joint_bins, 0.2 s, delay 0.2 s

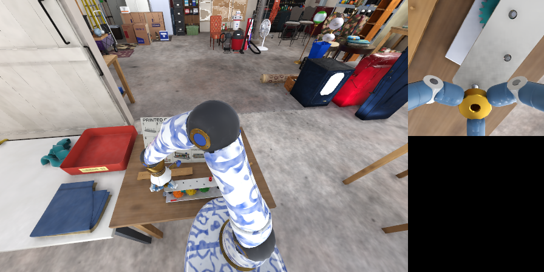R joints -32 25 20 119 -16 38 -118, 318 295 119, 1 -1 -100, -100 -2 -1, 25, tips 0 -21 131, 17 10 131, -18 10 132. Torso joints 594. Base. Camera 19 142 778, 68 -8 -73, -11 -99 0

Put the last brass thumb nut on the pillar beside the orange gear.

128 128 128 128 128 128 128 18 128 128 128 128 128 128 128 128 128 128 128 128 128
